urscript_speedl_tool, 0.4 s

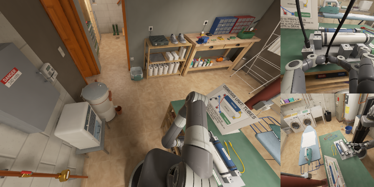R 465 948 232, 93 38 2, 3 -3 -100, 6, tips 0 -17 157, 30 101 174, 0 11 159, -30 103 172. Base. Camera 999, 0 76 65, 100 0 0

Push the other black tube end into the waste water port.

speedl(in_tool([0.142, 0.059, 0.001, 0.20, 0.09, -0.27]), a=5)
rq_move(255)
set_thumb([0.000, 0.000, 0.000])
set_index([0.000, -0.003, 0.001])
set_middle([0.000, 0.000, 0.000])
set_ring([0.000, -0.006, 0.003])
set_base([0.000, 0.000, 0.000])
